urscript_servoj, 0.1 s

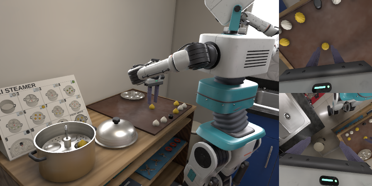R joints 146 76 -108 119 -59 115 -112, 299 -350 396, 0 0 -100, 34 94 0, 128. L joints 62 25 -71 86 64 -93 63, 489 117 61, 0 0 -100, -12 99 0, 46. Torso joints 397. Base. Camera -519 868 558, 80 -51 -33, -52 -85 5
servoj([2.5499, 1.3200, -1.8780, 2.0683, -1.0273, 2.0128, -1.9607]) # right
rq_move(0) # right
servoj([1.0752, 0.4407, -1.2470, 1.5065, 1.1192, -1.6291, 1.1039]) # left
rq_move(164) # left
set_torso([0.397])
set_base([0.000, 0.000, 0.0000])

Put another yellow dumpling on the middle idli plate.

servoj([1.0401, 0.4315, -1.2624, 1.4729, 1.0881, -1.5835, 1.0874]) # left
set_base([0.000, 0.000, 0.0002])
